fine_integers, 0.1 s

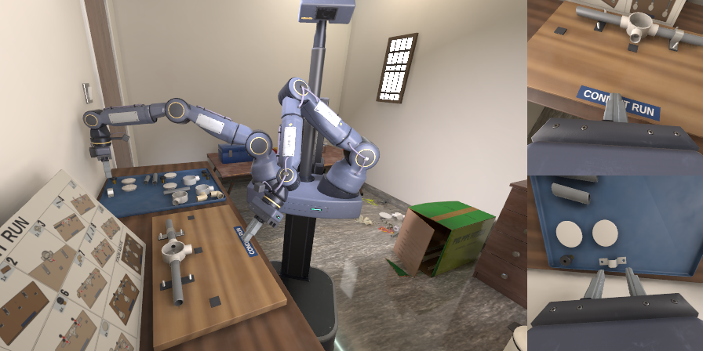R 232 -806 100, 0 0 -100, 70 72 0, 38. L 415 -150 36, 50 -46 -73, -67 -74 1, 0. Base. Camera 1002 16 478, -91 -19 -36, -22 98 4
23234,-80632,10014,-11793,-29115,1,3845,41465,-14976,3552,25170,-9670,9847,0,0,0,0

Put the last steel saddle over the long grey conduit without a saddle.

23022,-81349,7352,-12031,-29076,31,3845,40921,-14274,1835,25589,-9830,9267,41,-3,-1,1
